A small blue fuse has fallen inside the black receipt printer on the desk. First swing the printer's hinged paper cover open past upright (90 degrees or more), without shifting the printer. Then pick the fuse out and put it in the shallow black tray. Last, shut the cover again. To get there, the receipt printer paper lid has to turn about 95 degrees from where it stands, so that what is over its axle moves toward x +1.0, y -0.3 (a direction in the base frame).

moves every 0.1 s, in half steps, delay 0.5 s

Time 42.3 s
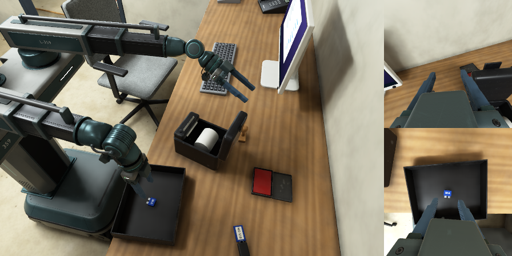C551 R467686338514599496468500405046e435623350 L555652411577545455450500413058e481623442

R499490502496500491500 L488502426501500502500
R498492501498500493500 L505506441503500503500
L518506461503500505500
L523504478
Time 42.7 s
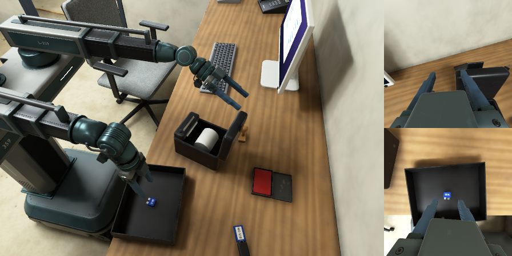C551 R467685338521597493468500405046e429623351 L546652398578545456451500413058e472623430

L515500492
L505498497
hold
L498498501500500500495
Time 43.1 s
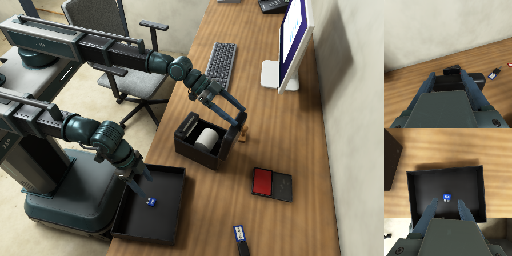C551 R467684338527596491469500405046e426623353 L545653383577547457451501413058e473623418

hold
L498496501
hold
L498496501500500500495
